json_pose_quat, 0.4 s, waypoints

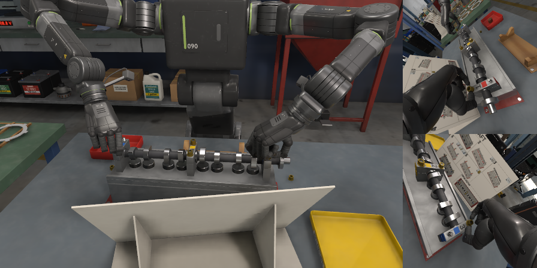R 475 -190 161, -1 0 -100, 80 60 -1, 9, tips 18 29 107, 17 64 108, 6 43 74, -10 41 64, -21 39 58. L 473 203 161, 0 0 -100, -11 99 0, 9, tips 17 -30 107, 18 -65 108, 6 -44 74, -10 -40 66, -22 -39 59. Base. Camera 1079 128 582, -86 -13 -50, -13 99 -2
{"right": {"position": [0.475, -0.190, 0.161], "rotation": [0.004, -0.450, -0.893, 0.005], "gripper": 0.009, "thumb": [0.018, 0.029, 0.107], "index": [0.017, 0.064, 0.108], "middle": [0.006, 0.043, 0.074], "ring": [-0.010, 0.041, 0.064], "little": [-0.021, 0.039, 0.058]}, "left": {"position": [0.473, 0.203, 0.161], "rotation": [0.002, 0.057, -0.998, 0.000], "gripper": 0.009, "thumb": [0.017, -0.030, 0.107], "index": [0.018, -0.065, 0.108], "middle": [0.006, -0.044, 0.074], "ring": [-0.010, -0.040, 0.066], "little": [-0.022, -0.039, 0.059]}, "base": [0.000, 0.000, 0.000]}

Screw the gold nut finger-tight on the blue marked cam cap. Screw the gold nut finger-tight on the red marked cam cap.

{"right": {"position": [0.476, -0.189, 0.162], "rotation": [-0.001, -0.260, -0.965, 0.005], "gripper": 0.010, "middle": [0.007, 0.043, 0.074], "ring": [-0.010, 0.041, 0.065], "little": [-0.021, 0.039, 0.059]}, "left": {"position": [0.473, 0.205, 0.161], "rotation": [0.000, 0.260, -0.966, 0.000], "gripper": 0.010, "thumb": [0.018, -0.029, 0.107], "middle": [0.006, -0.043, 0.073], "ring": [-0.010, -0.040, 0.065], "little": [-0.021, -0.040, 0.059]}}
